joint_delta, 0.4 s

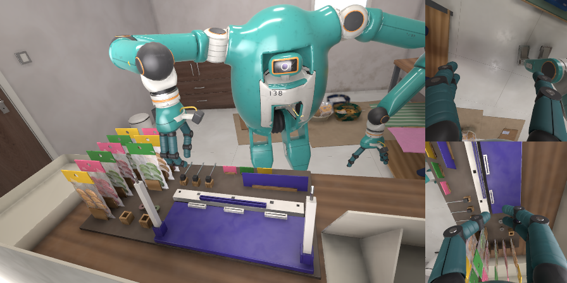R joints 87 83 -71 100 99 -88 58, 468 -352 997, 1 -1 -100, 93 -36 1, 20, tips 0 -19 145, 12 18 146, -12 18 146. L joints 26 75 -92 116 -161 42 -7, 117 364 589, 0 0 -100, -1 -100 0, 126, tips 0 75 145, 12 -74 147, -12 -74 147. Torso joints 473. Base. Camera 909 -218 1298, -85 -10 -52, -1 98 -18

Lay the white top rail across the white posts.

R468437452568449576570502t500499500i500501500m500500500 L501504502505497501502500 T498
